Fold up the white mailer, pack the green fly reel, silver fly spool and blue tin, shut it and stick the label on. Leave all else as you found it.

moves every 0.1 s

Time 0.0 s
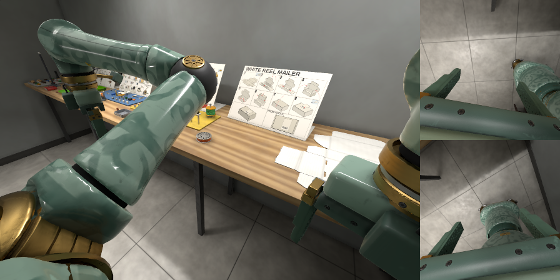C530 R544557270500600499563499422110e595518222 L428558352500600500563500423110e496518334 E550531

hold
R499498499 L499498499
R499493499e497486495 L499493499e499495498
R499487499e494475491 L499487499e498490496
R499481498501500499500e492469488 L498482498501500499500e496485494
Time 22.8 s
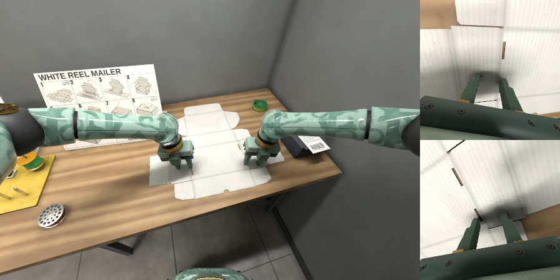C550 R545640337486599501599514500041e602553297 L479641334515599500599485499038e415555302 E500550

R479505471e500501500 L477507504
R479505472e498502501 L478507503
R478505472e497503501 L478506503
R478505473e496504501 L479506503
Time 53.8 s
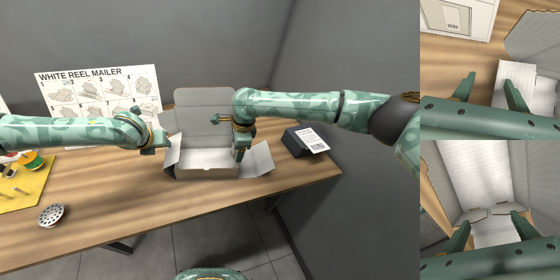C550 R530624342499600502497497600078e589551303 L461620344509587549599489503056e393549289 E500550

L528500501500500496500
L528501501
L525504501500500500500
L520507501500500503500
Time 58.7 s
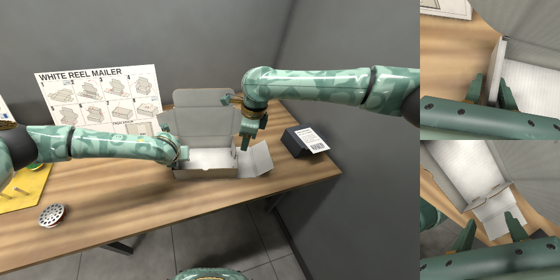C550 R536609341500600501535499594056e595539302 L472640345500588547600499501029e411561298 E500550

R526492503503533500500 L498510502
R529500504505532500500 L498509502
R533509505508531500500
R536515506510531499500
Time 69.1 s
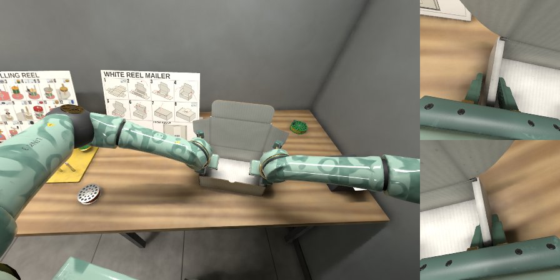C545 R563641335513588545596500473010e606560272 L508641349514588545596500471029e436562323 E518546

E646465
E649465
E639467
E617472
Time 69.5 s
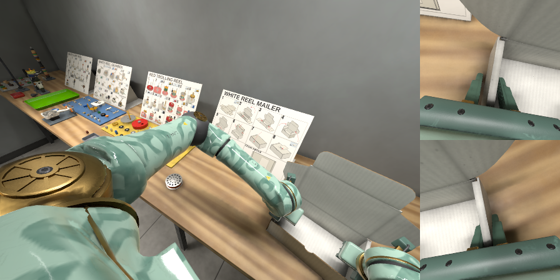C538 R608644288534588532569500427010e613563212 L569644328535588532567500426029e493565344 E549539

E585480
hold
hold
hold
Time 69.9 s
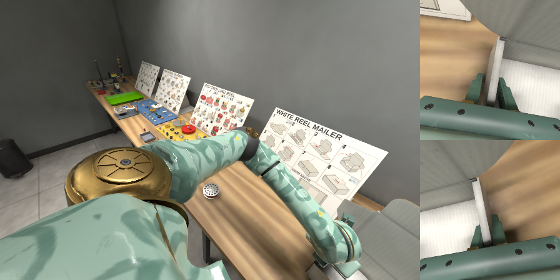C534 R621645255542588521545500411010e604564181 L595645305543588520543500410029e527566341 E566535

hold
hold
hold
hold
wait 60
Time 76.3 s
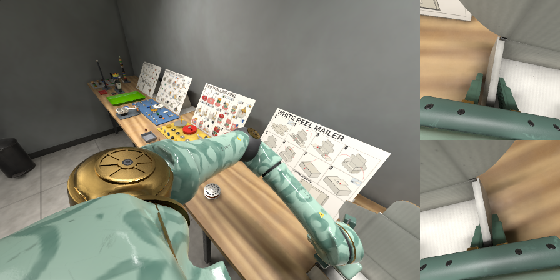C534 R621645255542588521545500410010e604564180 L595645304543588520543500410029e527566341 E566535

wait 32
E498500
E483504
E455510
E421519
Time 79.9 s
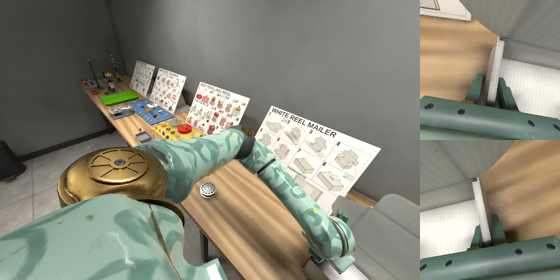C534 R620645259542588522547500412010e605564184 L593645307542588521545500411029e524566342 E564535

E389526
E365532
E353535
E352535
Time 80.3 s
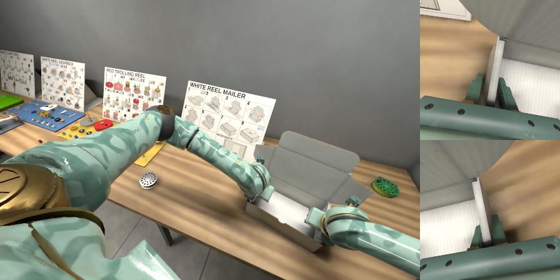C541 R595643308528588538581500442010e615562234 L549643339529588538580500440029e472564340 E538541

E365532
E389526
E422518
hold
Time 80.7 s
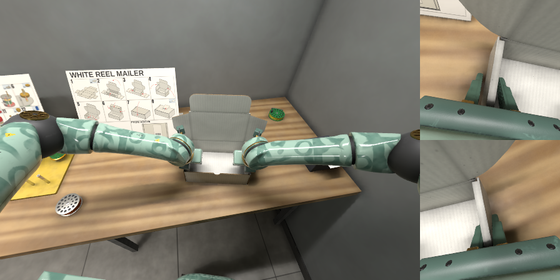C549 R536640346502588547600500497010e593559296 L480640347503588547600500495029e416561305 E504549

hold
hold
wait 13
R497512501502500500507
hold
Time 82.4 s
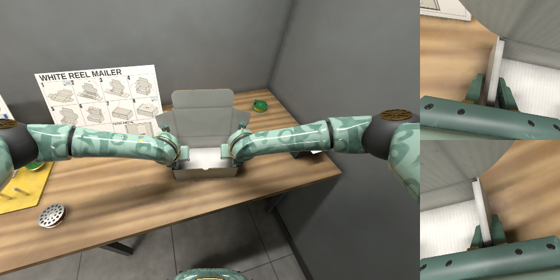C549 R528640349498588547600500504010e589559302 L472640345500588547600500501029e411561299 E500550

R497512501502500501518 L498509501502500500540
L498509501502500500540
R498512501502500500500 L498509500501500501540
L498509500501500501523
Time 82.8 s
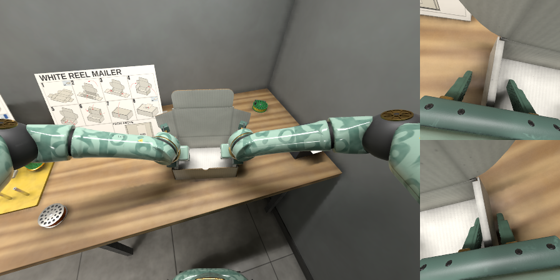C549 R528640348497588547600501504028e589559302 L472640345500588547600500501073e411561298 E500550

hold
L498509501
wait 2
R499511501 L498508501
R499492500500501499500 L498491500499499500500
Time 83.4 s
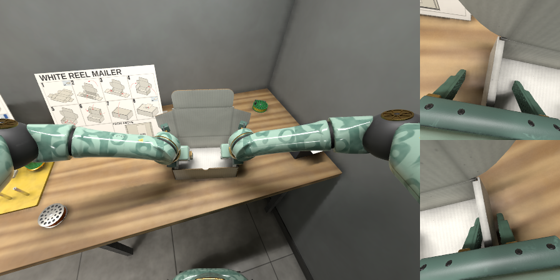C549 R528640348497589546600501505028e589559302 L472640345500589546600500501092e411561298 E500550

R499465499496501499500e503472505 L498465498495497500500
R500439498490500498500 L498443495489498500500
R502431492483500498500 L496437488484499500500
R501450492485500499500 L481455481485502500500
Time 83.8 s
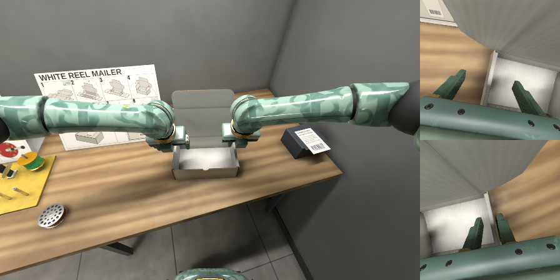C550 R528617346498595530600500504028e591543303 L471618342499595531600499504092e408548299 E500550

R499478496492500499500 L462481473491504500500
L447500468496505500500
L443505465499505501500
L443507465499505501500
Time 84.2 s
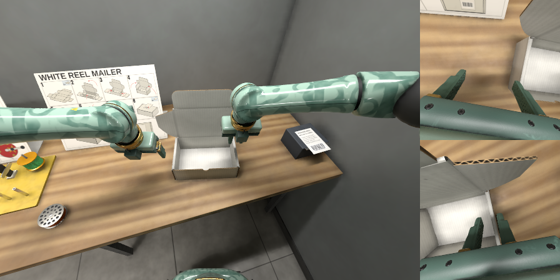C550 R528614345499597526600500504028e591539303 L450617329501596527600500497092e390544286 E500550

L444507465499505501500
L443507465499505500500
L443507466500505500500
L444507467500506501500
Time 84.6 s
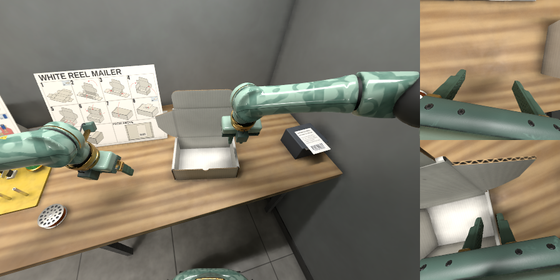C550 R528614345499597526600500504028e591539303 L426619315503596526599500489092e372544261 E500550

L444507466499506501500
L444506466499505500500
L444506467500505500500
L444506467500505501500e497493439
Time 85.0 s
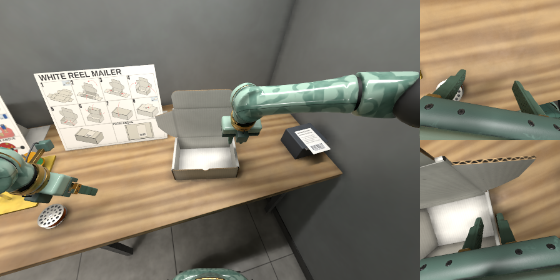C550 R528614345499597526600500504028e591539303 L403622301505596526598500481092e366541233 E500550

L444506468500505501500e502495444
L445506468500505501500e506495449
R500499500 L445506467500505501500e508494457
L460505475500504501500e507498471
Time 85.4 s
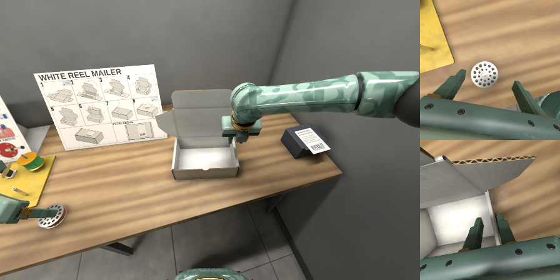C550 R528614345499597526600500504028e591539303 L383624289507596525597500475092e368539212 E500550

L482502489e503498490
L497500499
hold
hold
hold
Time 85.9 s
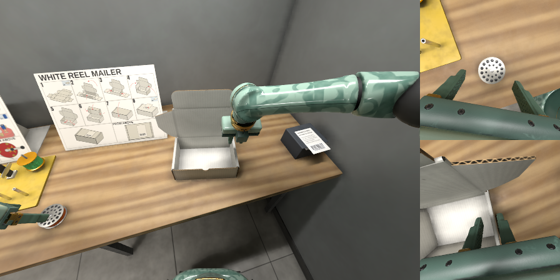C550 R528614345499597526600500504028e591539303 L378624286507596525596500473092e368538209 E500550

hold
L501499499
hold
hold
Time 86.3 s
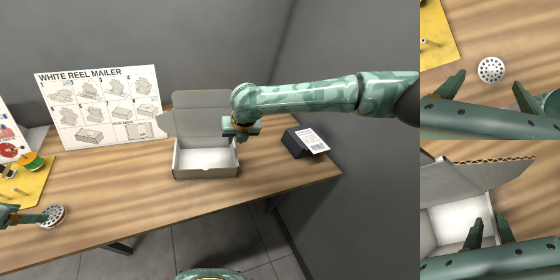C550 R528614345499597526600500504028e591539303 L378624286507596525596500473092e368538209 E500550

hold
L503520503
L506539507
L506543509
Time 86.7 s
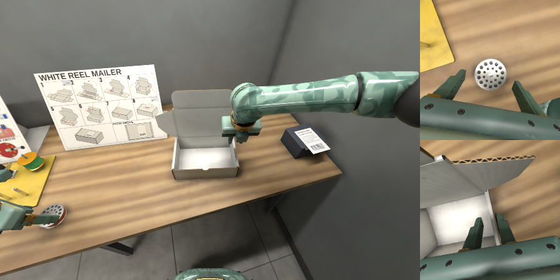C550 R528614345499597526600500504028e591539303 L380635288507597525596500473092e367539214 E500550

L504533508
L503518504
hold
L500500499500500500500
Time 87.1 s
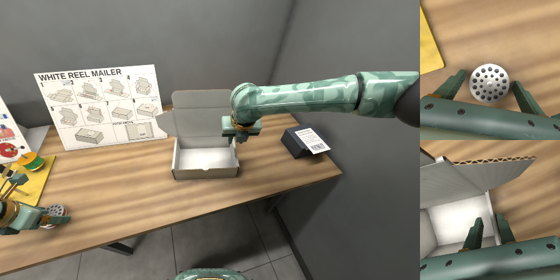C550 R528614345499597526600500504028e591539303 L381641290507597525596500473092e366541223 E500550

hold
hold
L500500500500500500460
L500499500500500500460
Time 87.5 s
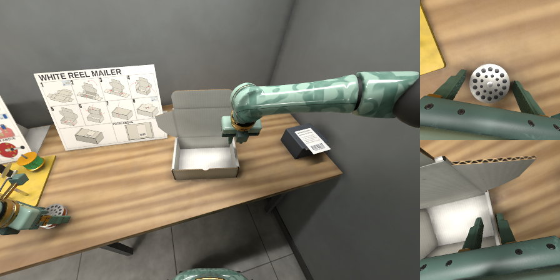C550 R528614345499597526600500504028e591539303 L381641290507597525596500473075e366541223 E500550

L500499499500500500460
L500499499500500500490
L500500499500500500490
L500500500500500500490
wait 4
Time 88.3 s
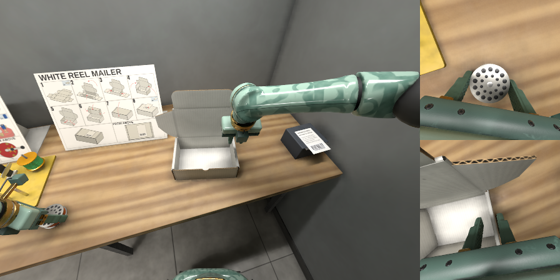C550 R528614345499597526600500504028e591539303 L380641290507597525596500473069e366541223 E500550

L501474500e502499480
L505449502500502500500e505496469
L519444508500507500500e503496479
L534454515500512500500e500498502
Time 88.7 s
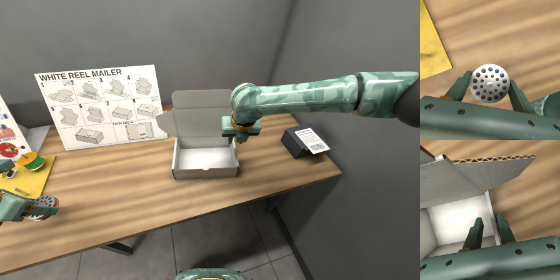C550 R528614345499597526600500504028e591540304 L385624292508596525595501467069e367540215 E500550

L547468523500516500500e497502523
L555481526499518499500
L558490528500519499500
L559494528500520500500
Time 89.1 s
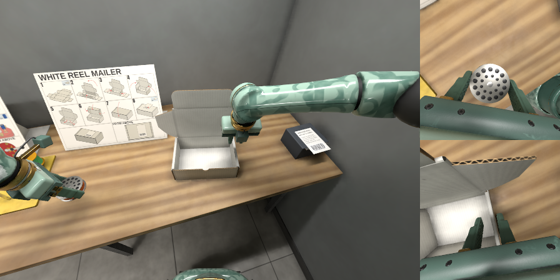C550 R528614345499597526600500504028e591539303 L405616301514597522585500447069e365541229 E500550

L559497527500520500500
L559499527500520499500
L558500526500520499500
L558499526501520500500e522501562
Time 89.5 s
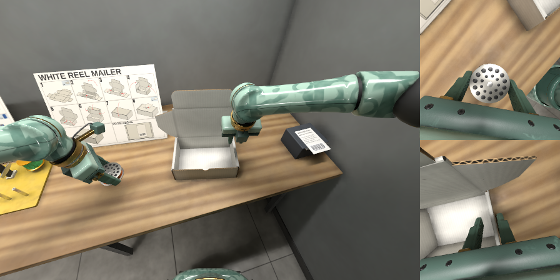C550 R528614345499597526600500504028e591539303 L432616314520597516563500422069e370543255 E500550

L558499527501520500500
L558498527501519500500
L558499527500519499500
L557500527500520499500
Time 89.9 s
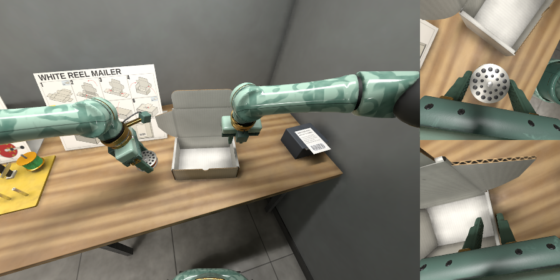C550 R528614345499597526600500504028e591539303 L456616326523597509539499408069e383544279 E500550

L557502527501520499500
L557502527501520499500
L557504527501519500500
L553505525501518500500
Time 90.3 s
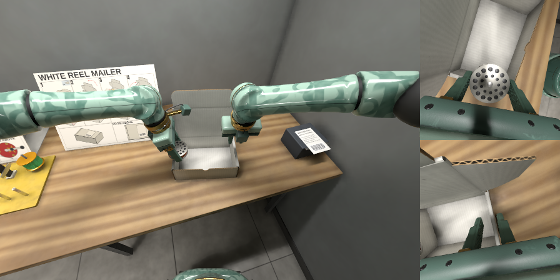C550 R528614345499597526600500504028e591539303 L480618337525597502511499401069e404547297 E500550

L534504515501511499500
L512500506501504499500
hold
hold
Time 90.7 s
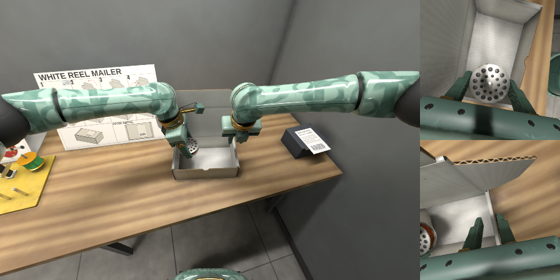C550 R528614345499597526600500504028e591539303 L486618340526597501504500400069e413549301 E500550

hold
hold
L499518499
L500536499
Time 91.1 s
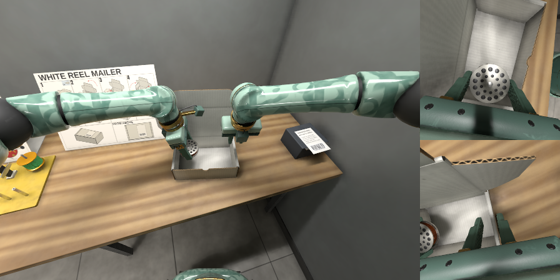C550 R528614345499597526600500504028e591539303 L486623340526597501504500400069e413550301 E500550

L501545499e509523499
L500542500
L499533500
L499523499
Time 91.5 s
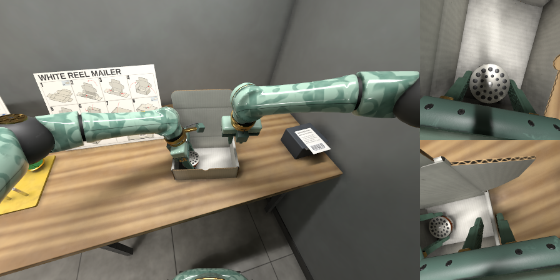C550 R528614345499597526600500504028e591539303 L486638340526597501504500400069e416560300 E500550

L500511499
hold
hold
hold
R500487500 L500501499500500500513
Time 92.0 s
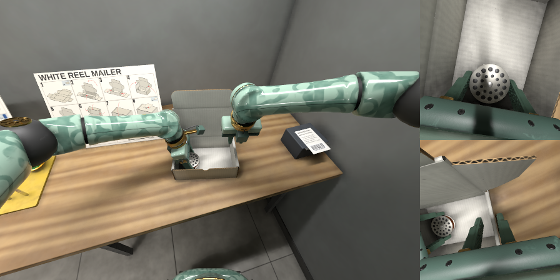C550 R528614345499597526600500504028e591539303 L486641340526597501504500400069e417562300 E500550

R500477500
R500481500 L500499500
R500493499 L500493500
L500472500
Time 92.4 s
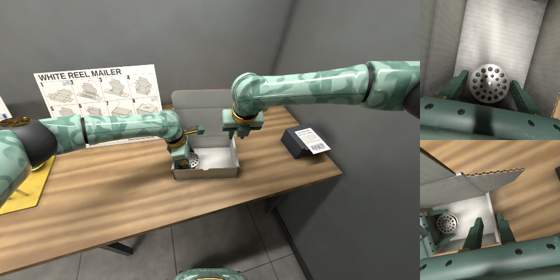C550 R528608345499597526600500504028e591535303 L486640340526597501504500400082e417561300 E500550

L499450499
L491441498500498500500
R500499499 L481447495500494500500
L462465492500489500500
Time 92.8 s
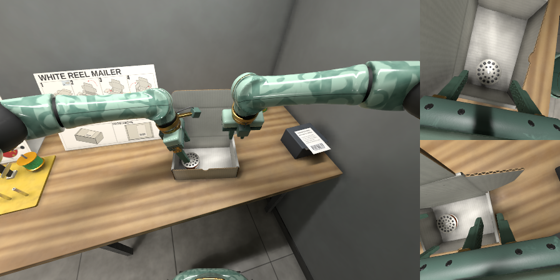C550 R528608345499597526600500504028e591536303 L484622339526596502506500400082e409549299 E500550

L446483488499485500500e454482474
L438494486499482500500
L437495486499481500500
L437496485499481501500
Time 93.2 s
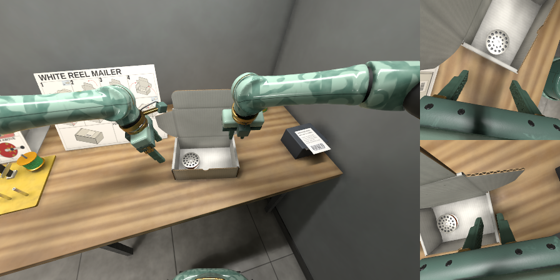C550 R528608345499597526600500504028e592535303 L459614334525596509531500405082e390544286 E500550

L436495486499481501500
L436495486500482500500
L436495486500482500500
L436496485500481500500
